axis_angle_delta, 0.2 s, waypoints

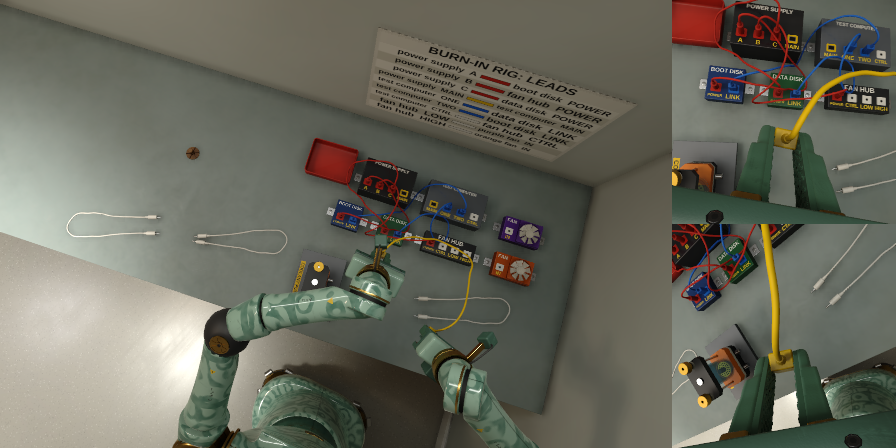R 544 -105 321, 31 22 -92, -20 -94 -29, 17. L 657 55 293, 51 0 -86, 0 -100 0, 17. Base. Camera 510 105 1272, 17 7 -98, 42 -91 1

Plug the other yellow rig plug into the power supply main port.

right position: 0.3 -0.2 -1.7; rotation: -0.70 -0.65 0.30 9.9; gripper: 0.0
left position: 0.0 0.0 0.0; gripper: 0.0
base: 0.0 0.0 0.0
